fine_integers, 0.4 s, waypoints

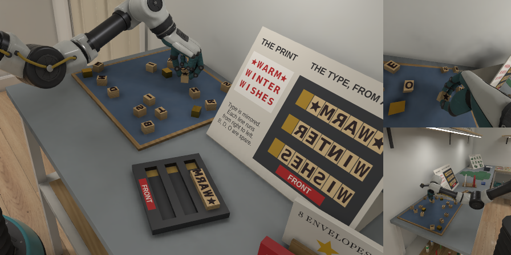R 581 -502 72, 0 0 -100, 46 -89 0, 17, tips 15 31 124, 24 63 126, 6 63 125, -10 40 59, -21 40 54. Base. Camera -294 -995 635, 71 37 -60, 50 -86 6
58133,-50235,7166,-30520,-7439,-27,1675,1526,3124,12442,2370,6304,12556,580,6294,12528,-958,3980,5886,-2119,3989,5363,0,0,0

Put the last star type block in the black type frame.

49682,-55880,7007,-31329,-1793,-338,232,1628,4559,12002,2272,5593,12355,550,5591,12261,-1008,4112,5668,-2124,4108,5152,-1,-8,2
